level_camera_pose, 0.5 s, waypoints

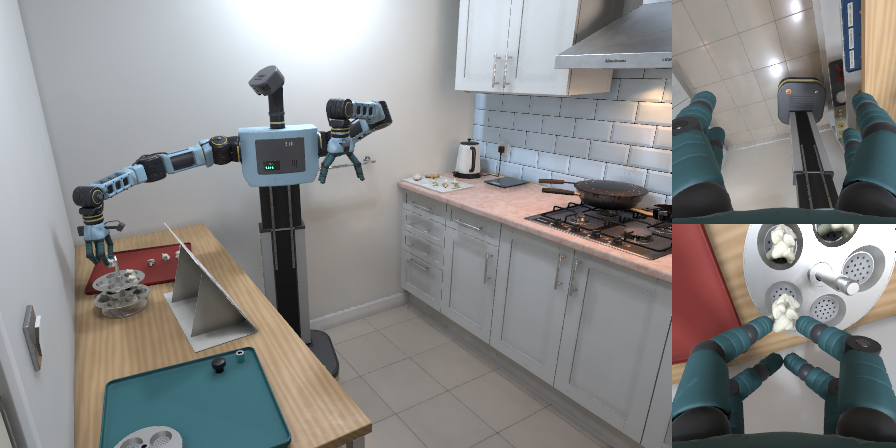R -794 594 1393, 0 100 1, 14 1 -99, 18, tips 19 -17 131, 19 17 131, -19 7 127, -19 -9 128. L 9 352 1480, 0 100 0, -98 0 -21, 112, tips 19 66 131, 19 -66 131, -19 -66 131, -19 66 131. Base. Camera 760, -1 33 94, 100 3 0
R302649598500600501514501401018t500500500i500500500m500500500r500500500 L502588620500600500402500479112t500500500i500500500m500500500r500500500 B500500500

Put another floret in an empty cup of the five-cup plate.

R301657598501600500516500401004t500507498i500489496m500499500r500501499
